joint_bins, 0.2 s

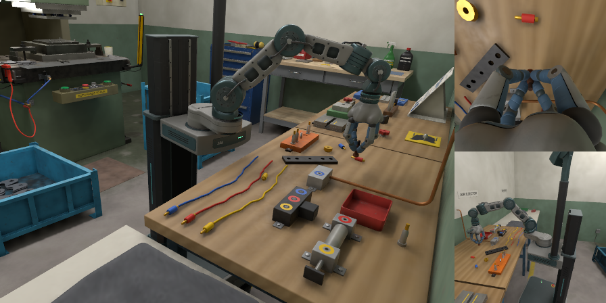R joints 11 -48 36 75 -1 69 70, 591 248 94, -1 0 -100, 84 -54 -1, 9, tips 0 -14 157, 14 0 156, 0 14 157, -14 0 156. Torso joints 575. Base. Camera 1023 -812 492, -66 65 -39, 68 73 5

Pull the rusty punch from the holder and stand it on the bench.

129 128 136 133 128 115 127 0 128 128 128 128 128 128 128 128 128 128 128 128 128 128 128 128
